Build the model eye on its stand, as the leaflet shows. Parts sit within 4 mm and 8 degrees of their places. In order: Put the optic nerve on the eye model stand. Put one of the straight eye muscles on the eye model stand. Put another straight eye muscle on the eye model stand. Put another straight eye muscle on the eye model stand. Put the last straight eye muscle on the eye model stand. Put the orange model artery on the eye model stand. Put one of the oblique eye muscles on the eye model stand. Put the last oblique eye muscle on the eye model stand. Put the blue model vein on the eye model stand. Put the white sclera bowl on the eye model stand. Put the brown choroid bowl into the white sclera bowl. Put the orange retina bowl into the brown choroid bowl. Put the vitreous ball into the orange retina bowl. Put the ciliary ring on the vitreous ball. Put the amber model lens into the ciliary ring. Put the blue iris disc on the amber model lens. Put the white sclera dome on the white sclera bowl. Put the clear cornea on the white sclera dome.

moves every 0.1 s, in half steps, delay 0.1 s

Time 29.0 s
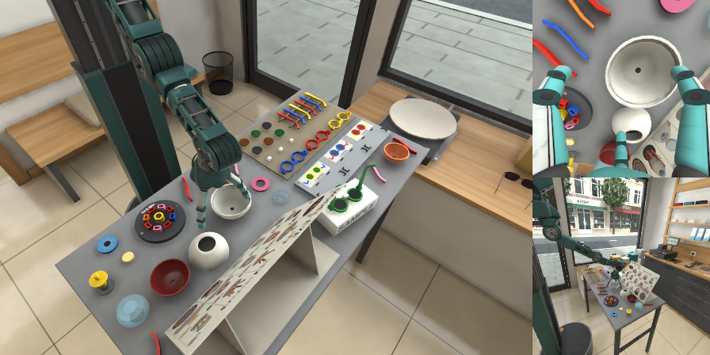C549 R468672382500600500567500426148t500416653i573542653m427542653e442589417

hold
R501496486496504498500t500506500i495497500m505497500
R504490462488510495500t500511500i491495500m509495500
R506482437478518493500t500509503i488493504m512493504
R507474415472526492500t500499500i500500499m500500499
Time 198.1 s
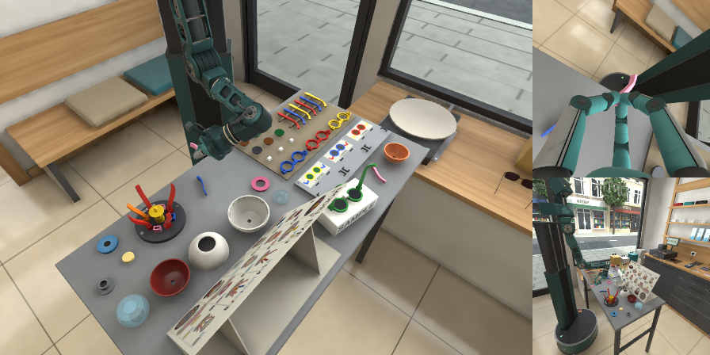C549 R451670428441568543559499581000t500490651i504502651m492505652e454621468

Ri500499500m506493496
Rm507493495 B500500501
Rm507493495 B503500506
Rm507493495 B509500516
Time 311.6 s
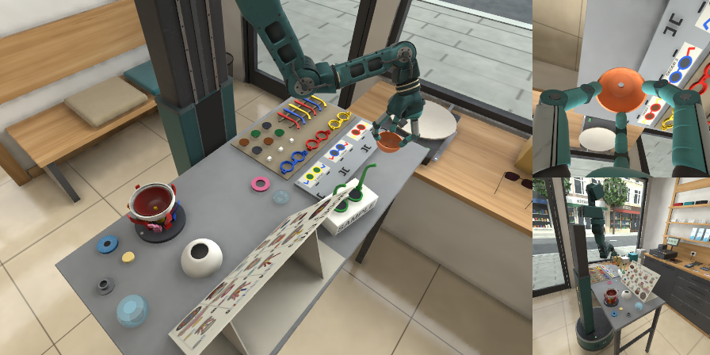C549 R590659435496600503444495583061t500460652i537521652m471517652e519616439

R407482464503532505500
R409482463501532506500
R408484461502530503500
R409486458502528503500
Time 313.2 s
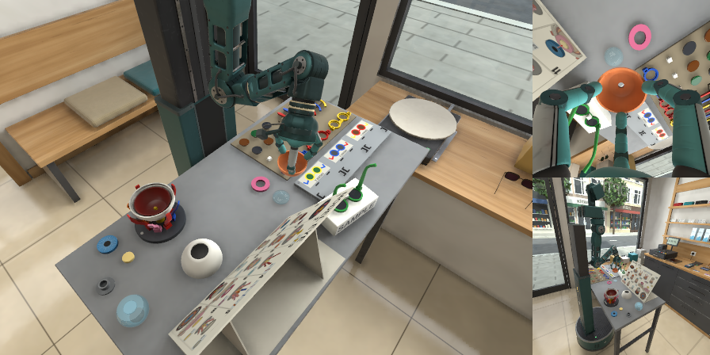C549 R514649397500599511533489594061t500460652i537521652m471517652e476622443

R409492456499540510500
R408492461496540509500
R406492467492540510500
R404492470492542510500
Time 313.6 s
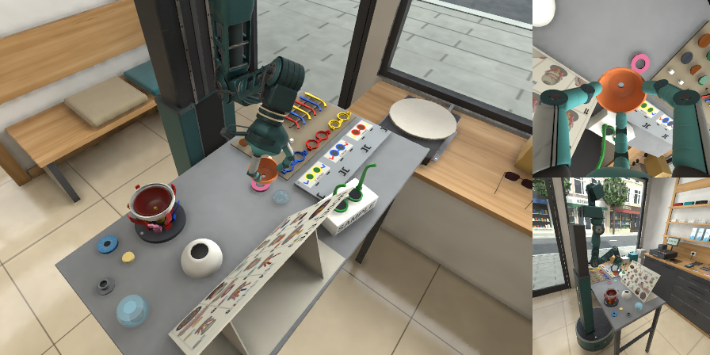C549 R497647389499599511556492582061t500460652i537521652m471517652e479622447

R403494476492542510500
R403496476491540508500
R402498479491538508500
R402498479491536508500
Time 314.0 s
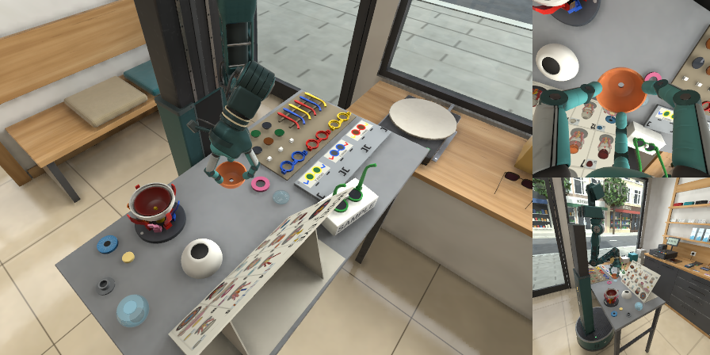C549 R473646384496600505581500559061t500460652i537521652m471517652e484622447

R400500480491536505500
R399504478493536504500
R401506477495534503500
R402506474496534500500
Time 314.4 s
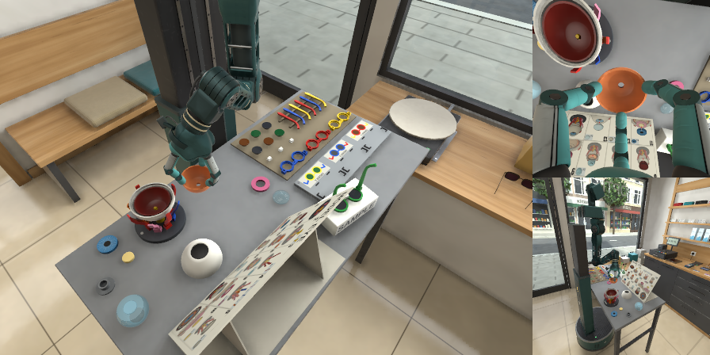C549 R452647380495600501594504535061t500460652i537521652m471517652e487623440

R401506472496534498500
R403508473498532497500
R421522479500526496500
R443534485501518497500
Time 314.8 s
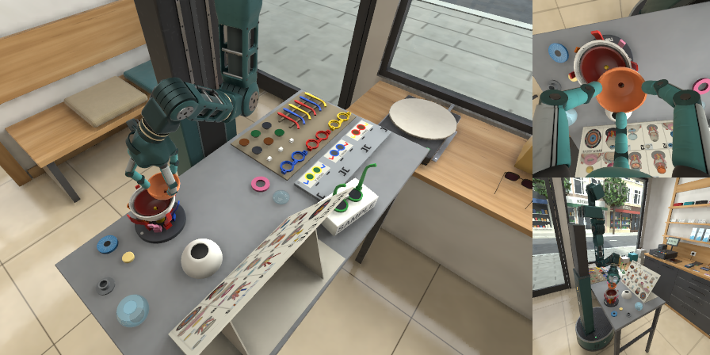C549 R435648375499600500599501515061t500460652i537521652m471517652e480623427

R470540492500508500500
R491538496
R502524499
R502508499
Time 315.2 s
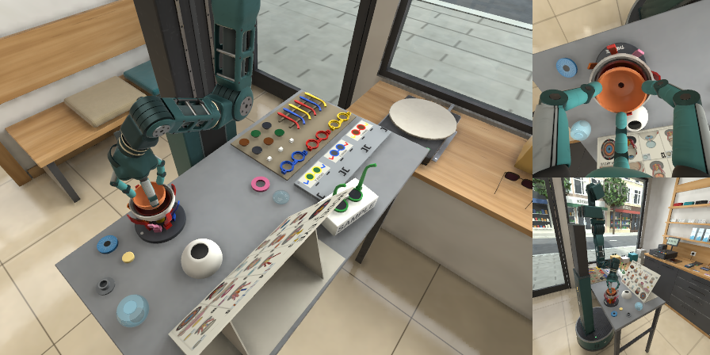C549 R429657374500600501600500509061t500460652i537521652m471517652e480623427

hold
hold
R500508500
R500514500
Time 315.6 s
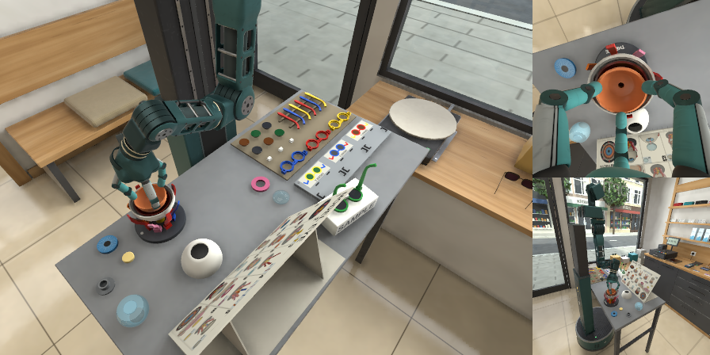C549 R429657374500600500600500509061t500460652i537521652m471517652e480623427

R503516501
R502514499
R500512500
R500508500
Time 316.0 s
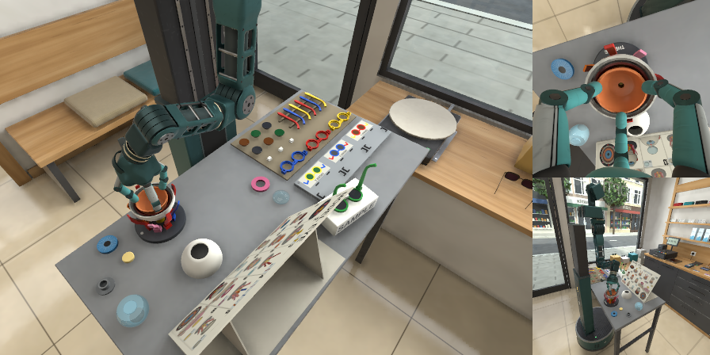C549 R429661374500600500600500509061t500460652i537521652m471517652e481623428

R500508500
R500506500
hold
R500502500500502500500
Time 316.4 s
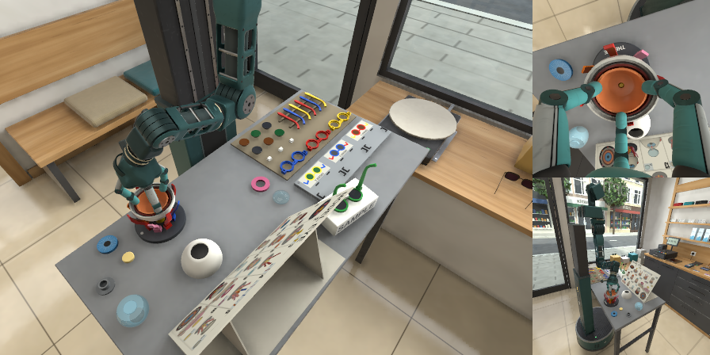C549 R429662374500600500600500509061t500460652i537521652m471517652e481623428

hold
R500502500
hold
Rt500504500i492495499m506496498
R500500500t500501500i496498499m499501499
Rt500498500i499500500m494504500
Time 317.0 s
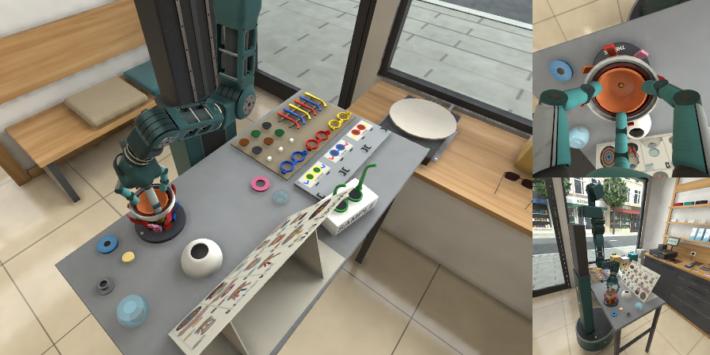C549 R429662374500600500600500509061t500460652i537521652m470517652e481623428

R500498500t500498500m493504500
R500496500i501500501
R500496500m495503501
R500494500m498501500
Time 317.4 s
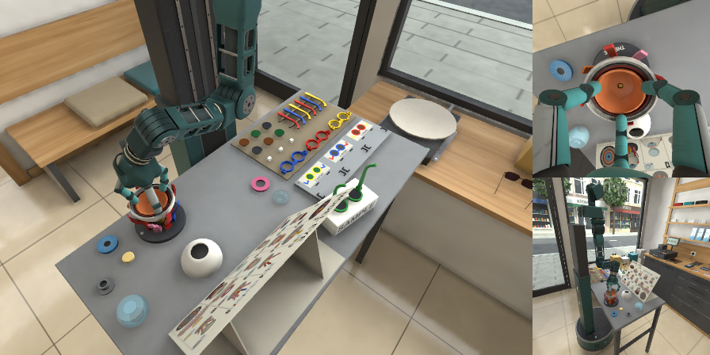C549 R429661374500600500600500509067t500458652i536521653m464521652e481623428

R500492500
R500494500m501500500
hold
hold
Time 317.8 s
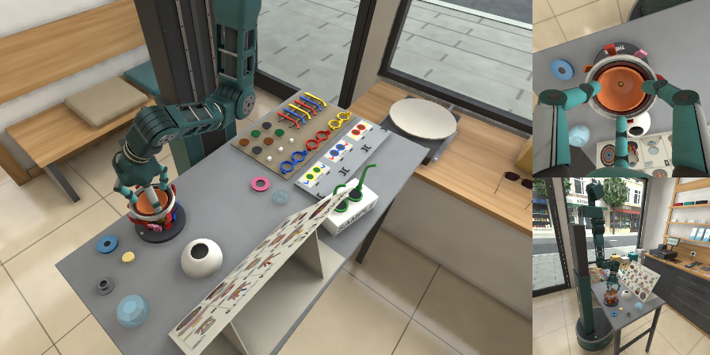C549 R429660374500600500600500508068t500458652i537521653m463521652e481623428

R500488500t500497500i502501499m498501500
R499476498500498500500t500492500i507504499m493504500
R494470482500494500500i507504500
R486472460500488500500
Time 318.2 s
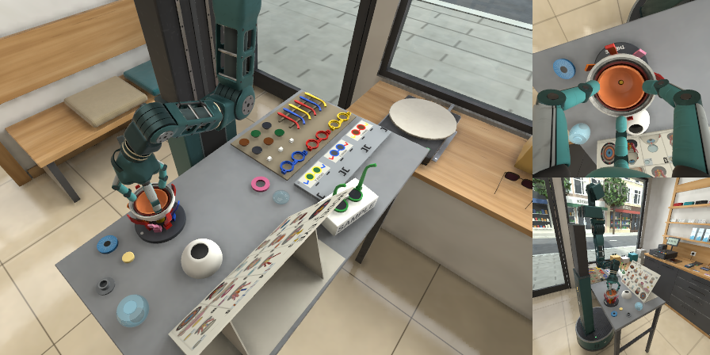C549 R429656372499600500599501510080t500452652i542524652m459524652e479623426

R477484428499480503500
R469498400498474504500
R470504385498468504500
R477504381498466504500
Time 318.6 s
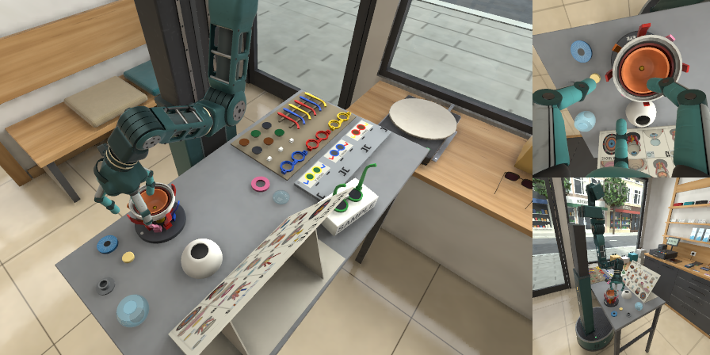C549 R423655353498600499596502529083t500450652i544525653m457525652e472619412

R487508383498464504500
R497514384498464501500
R510524386499462498500
R521534393499460498500
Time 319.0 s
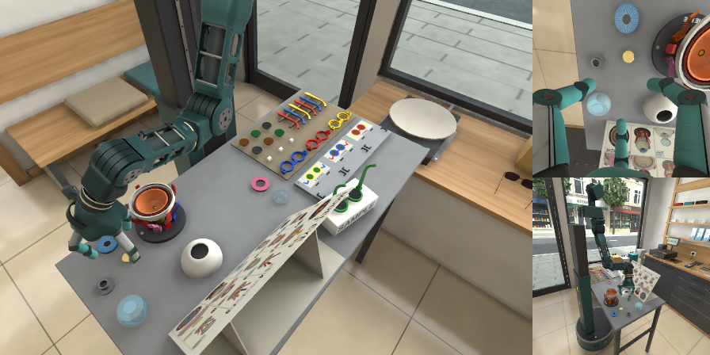C549 R422658328498600499585503553083t500450652i544525653m457525652e466612396

R529544411501462497500
R533548430501466497500
R528548456501476497500
R517542478499488498500
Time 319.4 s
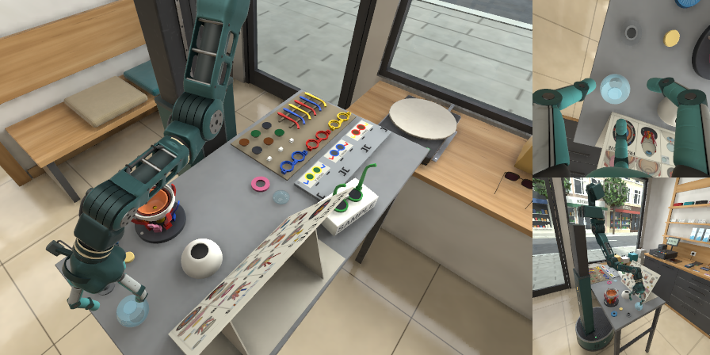C549 R427666313500600500570500571083t500450652i544525653m457525652e465605386

R508526493
R502510499498498501500
hold
R501500502500500500500
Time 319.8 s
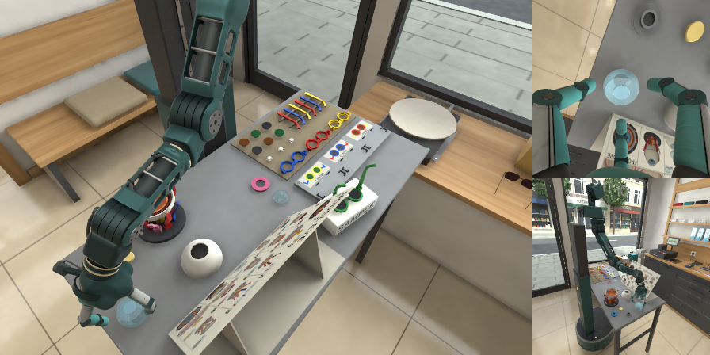C549 R429671311500600500568500574083t500450652i544525653m457525652e465604385

hold
R500500500
R500504500
R502508499
R502516499
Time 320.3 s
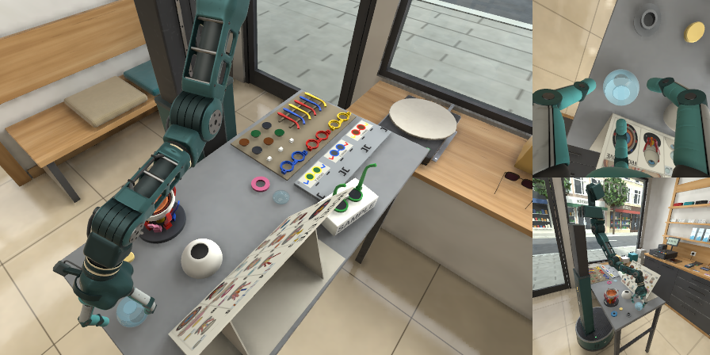C549 R429672311500600500568500573083t500450652i544525653m457525652e465604385

R500522500
R500524500
R500520500
R500516500
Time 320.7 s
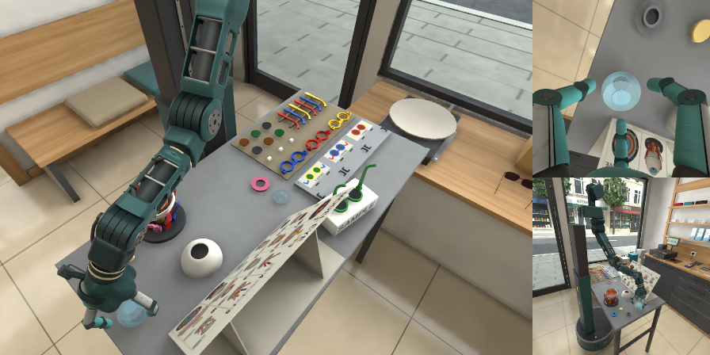C549 R429676311500600500568500573083t500450652i544525653m457525652e465603384

R500514500
R500510500
R500506500
hold
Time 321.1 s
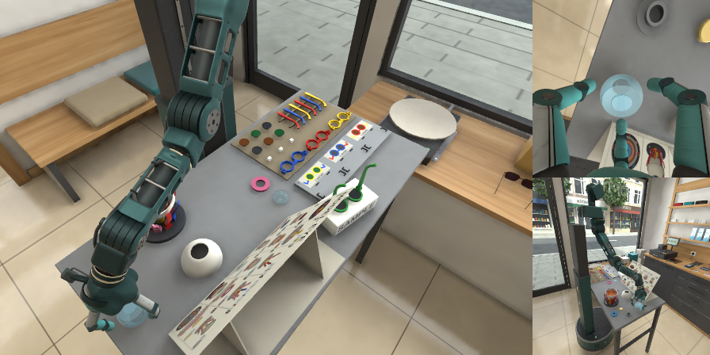C549 R429679311500600500568500573083t500450652i544525653m457525652e465603383

hold
R500500500
hold
Rt500503500i498499500m502499500
Rt500505500i496498500m504498500
Ri496497500
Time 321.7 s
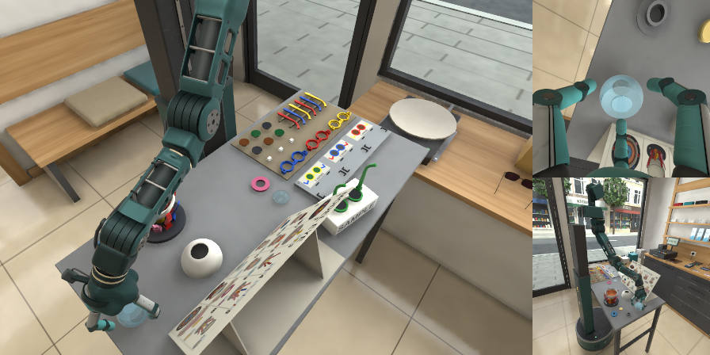C549 R429679311500600500568500573078t500454652i541524653m459524652e464603383

Rt500505500i496497500m504498500
Rt500504500i496497500m504498500
Rt500504500i495497500m504498500
Rt500504500i495497500m504498500
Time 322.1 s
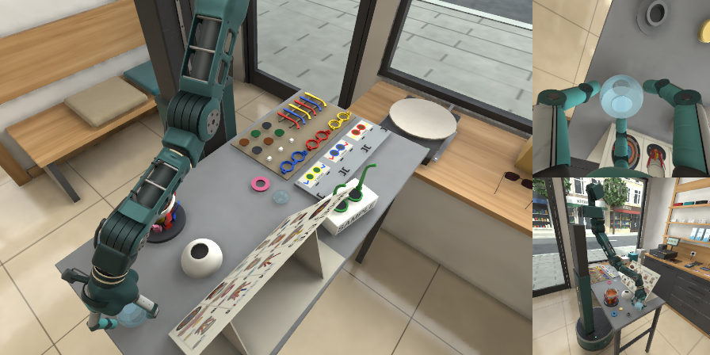C549 R429679311500600500568500573069t500458652i537521653m463522652e464603383

Rt500504500i495497500m504498500
Rt500504500i495497500m504498500
Rt500504500i499499500m504498500
Rt500499500m501500500
Rt500503499i495497498m504498499
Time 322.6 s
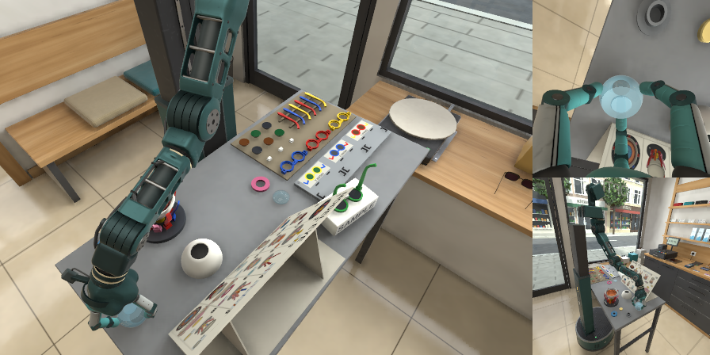C549 R429679311500600500568500573059t500463652i532519652m467519652e464603383

Rt500506499i490494497m508495498
Rt500510498i487492496m512493497
Rt500509498
hold
Rm510494497
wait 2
R500494500
R500484500
R500474500
R501468502
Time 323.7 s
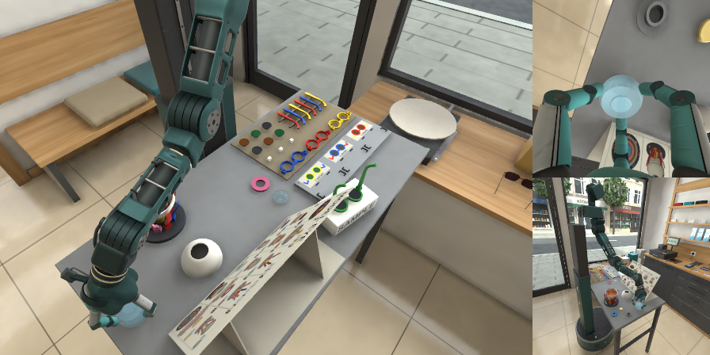C549 R429677311500600500568500573058t500463652i532518652m468519652e465604384

R501460502
R500458500
R500474500
R500492500
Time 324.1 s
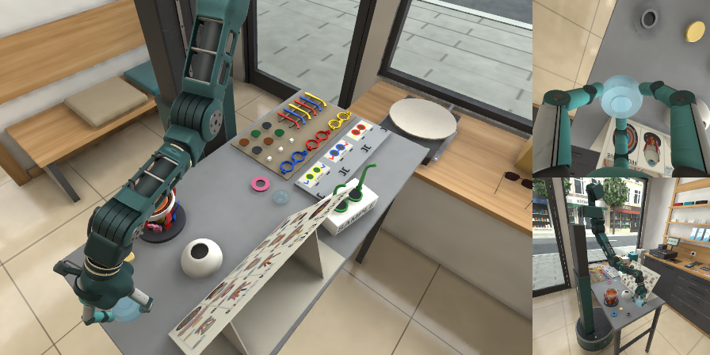C549 R429669311500600500568500573058t500463652i532518652m468519652e465605385

hold
hold
R500488500
R499474503
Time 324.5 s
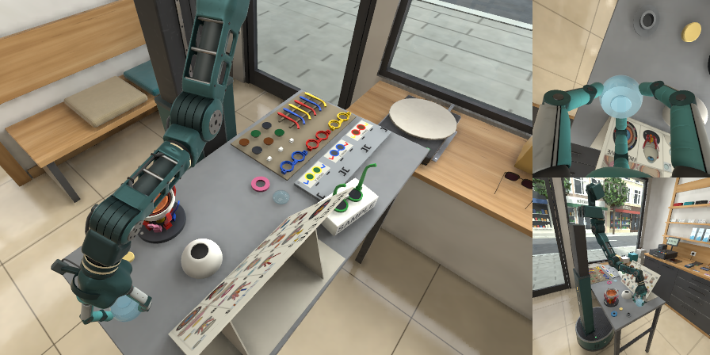C549 R429669311500600500568500573058t500463652i532518652m468519652e465605385

R496464516500506500500
R490460534500512500500
R484458556501520502500
R481460574503526501500
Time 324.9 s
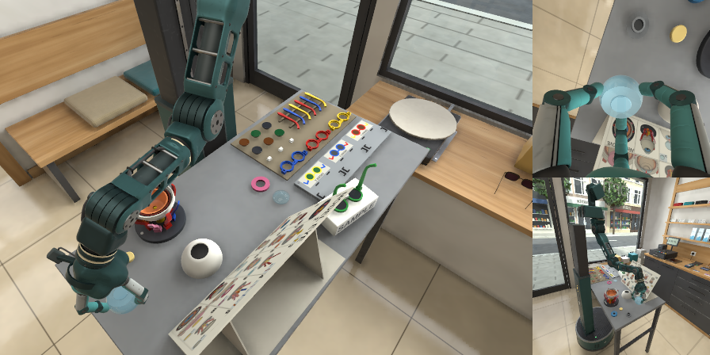C549 R427660318499600500574501567058t500463652i532518652m468519652e466608390

R479464584503530501500i489493497
R479468587501530502500
R481470587501530502500
R484470588501530502500
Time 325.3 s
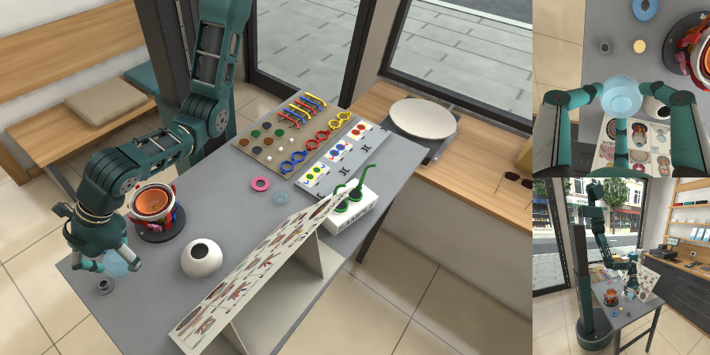C549 R423653336498600500587501550058t500463652i532518652m468519652e468614401

R489470588501530502500
R492474590501530502500
R502484591499530498500
R512494592500530496500
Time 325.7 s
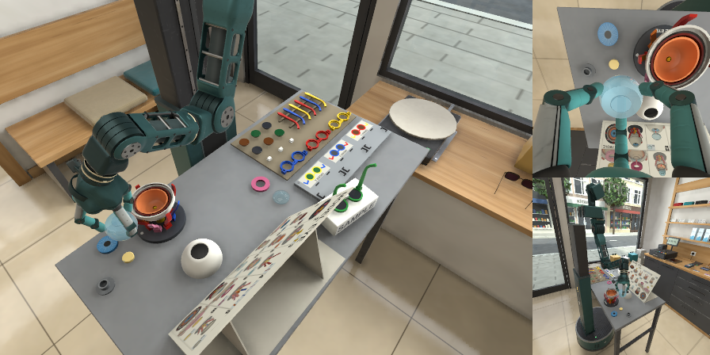C549 R421648353498600500595502532058t500463652i532518652m468519652e471619411

R522500589500528496500
R530506582501524497500i490493497m510493497
R527522563502518499500i490492497
R520536542503512501500i490492497
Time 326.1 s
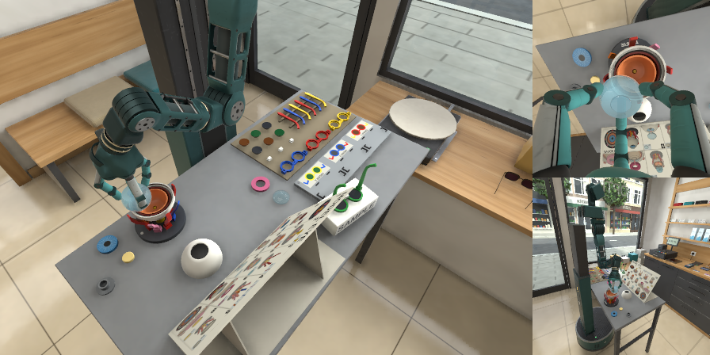C549 R426648371500600499599500513058t500463652i532518652m468519652e477622423

R509540520502506499500i490492497
R503536505502502499500i490492497m510493497
R500522500i490492497m510493497
Ri490492497m510493497
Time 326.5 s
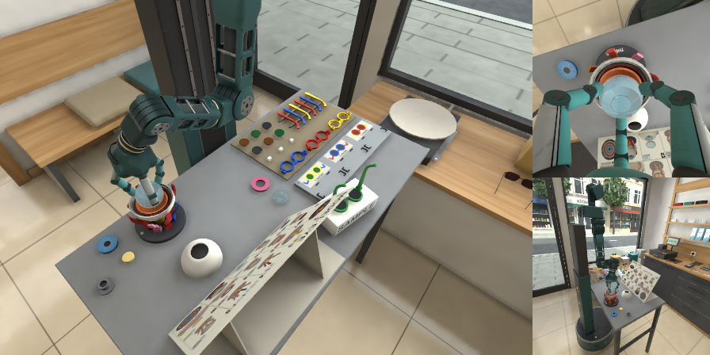C549 R428657375500600500600500509058t500463652i532518652m468519652e480623427

Ri490492497m510493497
Ri490492497m510493497
R500500500i490492497m510493497
R500504500i490492497m510493497
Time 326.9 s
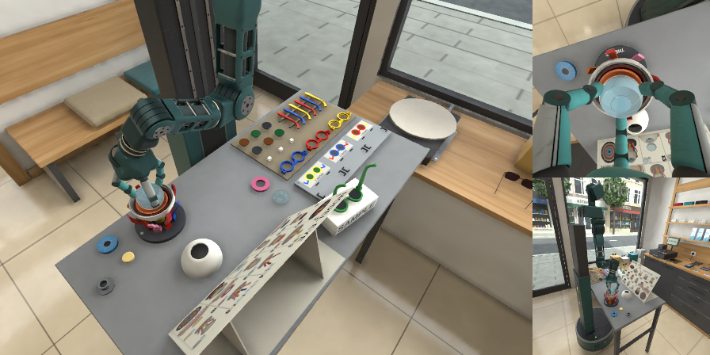C549 R428657375500600500600500509058t500463652i532518652m468519652e480623427

R497510499i490492497m510493497
R498512501i490492497m510493497
R500512500i490492497m510493497
R501510502i490492497m510493497
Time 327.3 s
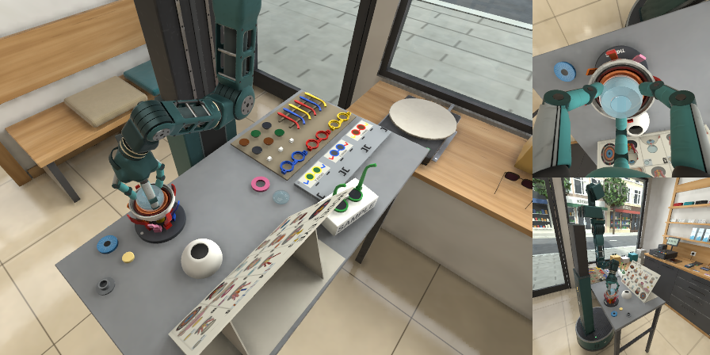C549 R428659375500600500600500509058t500463652i532518652m468519652e480623428

R500508500i490492497m510493497
R500508500i490492497m510493497
R500506500i490492497m510493497
Ri490492497m510493497
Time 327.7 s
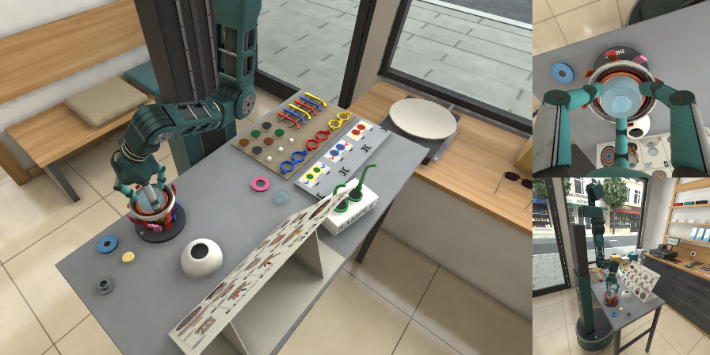C549 R428661375500600500600500509058t500463652i532518652m468519652e481623429

Ri490492497m510493497
Ri490492497m510493497
Ri490492497m510493497
R500502500t500507498i493494498m507495498
R500500500t500502499i497498499m503498499
Rt500499500i501500500m499500500
R500498500t500499500i501501500m499501500
Rt500498500i501501500m498501500
R500496500t500498500i502501500m498501500
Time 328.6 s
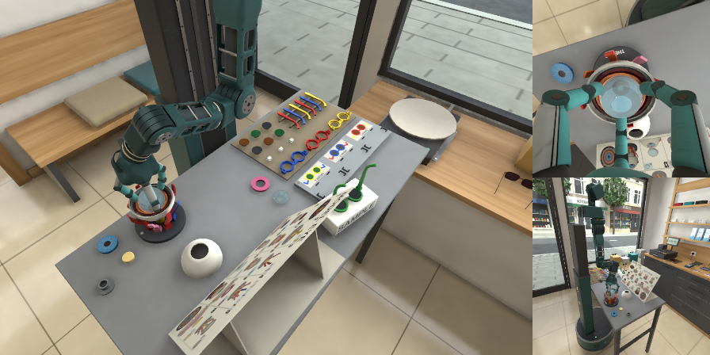C549 R428661375500600500600500509062t500461652i534519652m466520652e481623429

R500494500t500496500i503502500m497502500
R500494500i503502500
R500492500
hold
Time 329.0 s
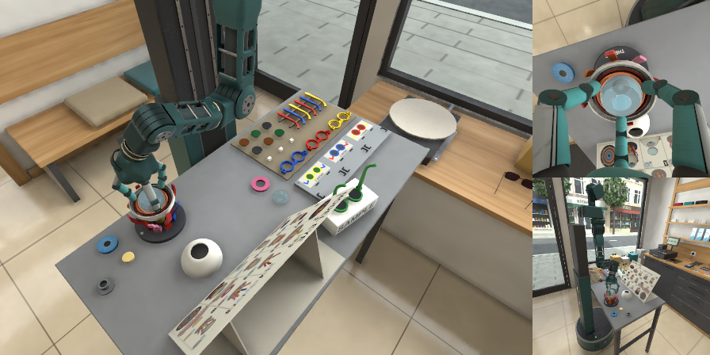C549 R428659375500600500600500509069t500457652i537521652m463521652e481623428

hold
hold
R500488500t500501500i498499500m502499500
R502474499500502500500t500505500i493496499m507496499
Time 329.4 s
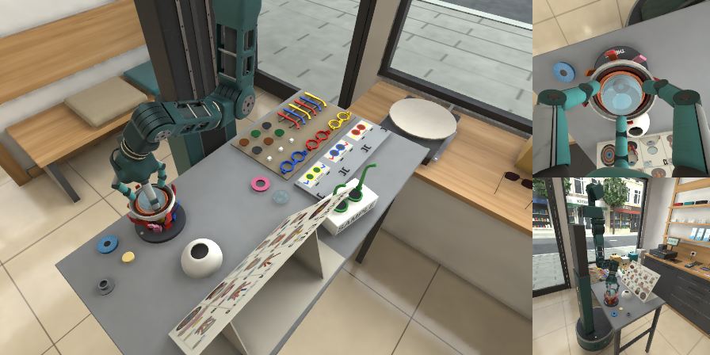C549 R428659375500600500600500509069t500457652i537521652m463521652e480623428

R506460499496510498500t500501500i498499500m502499500
R512452500494520494500i501501500m499501500
R524458502487538489500t500499500
R537472504479556484500
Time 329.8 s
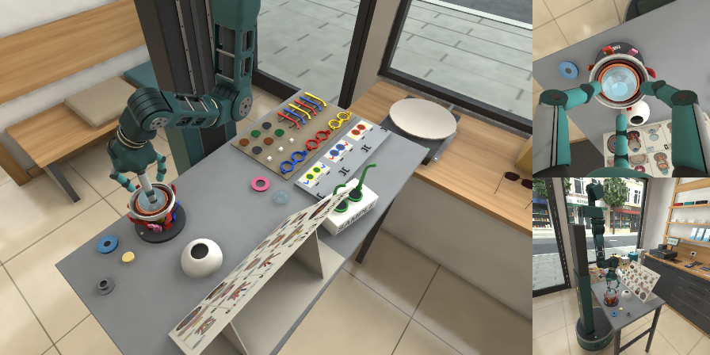C549 R431650375504600494600496493065t500459652i535520652m465520652e479623425

R543486510472564484500
R545494513467566487500
R547504517465566488500
R549510516465564488500
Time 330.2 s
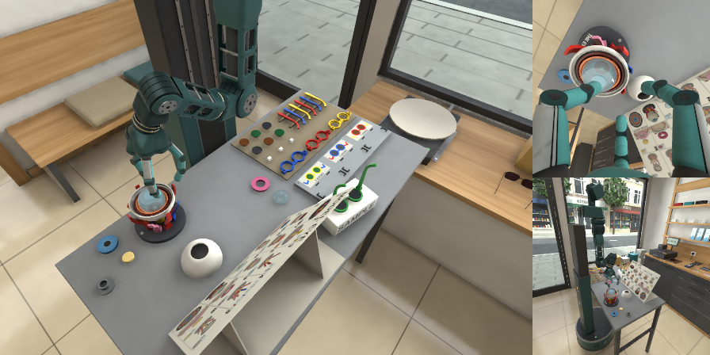C549 R442648377504594465581476446066t500459652i536521652m464521652e484623433

R547518517466564485500
R546522515467566482500
R546526515472568479500
R544528516475568477500
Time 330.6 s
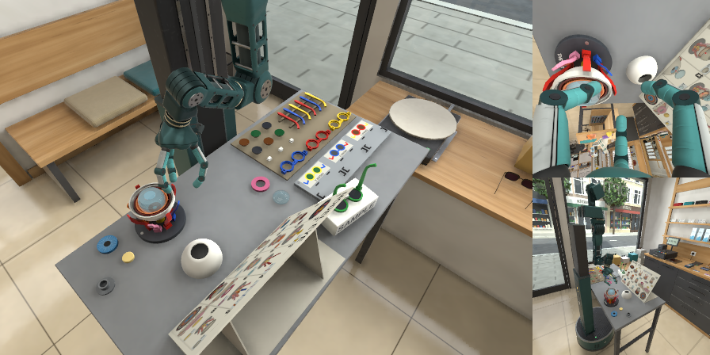C549 R452653380493583445543453423066t500459652i536521652m464521652e493622449

R545530518479568475500
R546528519481566472500
R544528523487568470500
R544526528491568468500
